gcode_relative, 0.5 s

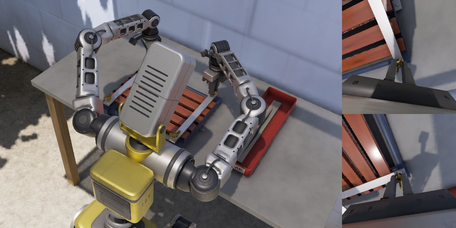R 521 -20 900, 0 0 -100, 98 -21 0, 16. L 536 299 901, 0 0 -100, 59 81 0, 16. Base. Camera -589 -440 1992, 60 33 -73, 52 -85 4

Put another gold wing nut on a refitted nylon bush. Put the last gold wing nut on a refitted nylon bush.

T1 G91 G1 X-0.1 Y-1.0 Z-0.5 A0.1 B0.0 C-54.7 S1.4
T2 G91 G1 X1.4 Y0.1 Z-0.2 A0.0 B0.0 C-54.4 S0.2
